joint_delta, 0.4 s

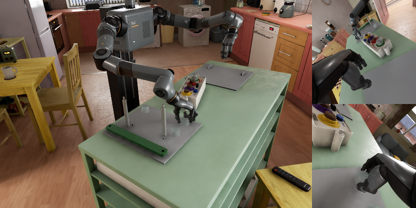R joints 44 56 -46 73 94 -52 -41, 662 -308 900, 0 0 -100, 64 77 0, 37, tips 17 19 124, 26 72 125, 6 73 125, -13 40 61. L joints 42 59 -24 90 99 -85 -52, 595 265 1050, 0 0 -100, -17 98 0, 43, tips 16 -17 124, 26 -76 125, 6 -76 124, -13 -40 66. Torso joints 722. Base. Camera 1159 -1085 1512, -57 66 -49, 77 63 -5

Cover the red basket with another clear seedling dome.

R510541516563497472551485t501507499i500496500m500496499r500501498 L500500500500500500500501t500500500i500500500r500500499 B500500500
